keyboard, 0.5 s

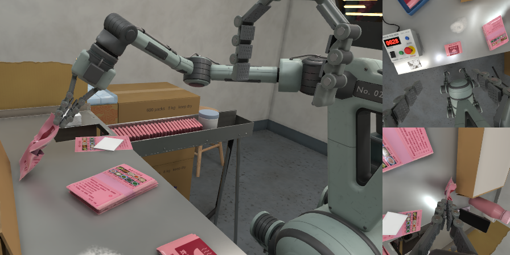R -276 247 670, -50 85 -15, -82 -53 -24, 2. L 110 76 366, 0 100 0, -57 0 83, 116. Camera 1121, 3 34 94, 100 -9 0

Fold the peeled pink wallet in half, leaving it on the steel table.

R> d6 r26 w6 i2 q2 l6 x1
